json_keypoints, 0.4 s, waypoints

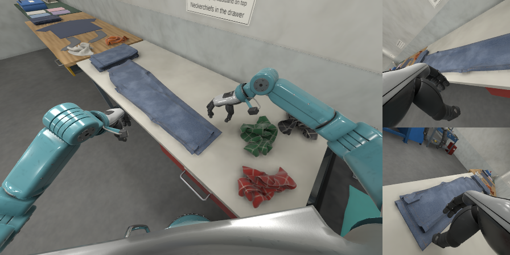R 500 -183 964, 0 0 -100, 56 83 0, 52, tips 15 13 124, 21 80 125, 4 80 125. L 461 193 986, 8 0 -100, -100 3 -8, 52, tips 15 -13 124, 21 -80 125, 4 -81 125. Base. Head -8 52. Camera 131 -10 1389, 61 -9 -79, -14 -99 0
{"right": {"points": [499.8, -183.1, 1083.5, 479.6, -212.9, 963.5, 519.6, -152.9, 963.5], "thumb": [14.7, 13.2, 124.4], "index": [21.4, 80.2, 125.3], "middle": [3.8, 80.4, 125.4]}, "left": {"points": [452.0, 193.3, 1105.3, 425.2, 194.6, 982.9, 497.3, 192.3, 988.5], "thumb": [14.6, -13.3, 123.9], "index": [21.1, -80.4, 125.2], "middle": [3.7, -80.8, 125.1]}, "base": [0.0, 0.0, 0.000], "head": [-0.139, 0.908]}

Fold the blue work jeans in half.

{"right": {"points": [501.9, -180.2, 1063.4, 479.6, -213.9, 943.4, 523.5, -146.3, 943.4], "thumb": [14.6, 7.6, 124.4], "index": [21.4, 86.2, 125.3], "middle": [3.8, 85.7, 125.3]}, "left": {"points": [451.4, 111.8, 1089.4, 415.7, 111.1, 967.9, 497.0, 112.2, 971.2], "thumb": [15.6, -7.3, 123.9], "index": [21.1, -86.4, 125.2], "middle": [3.7, -86.5, 125.1]}, "base": [0.1, 0.3, 0.000]}
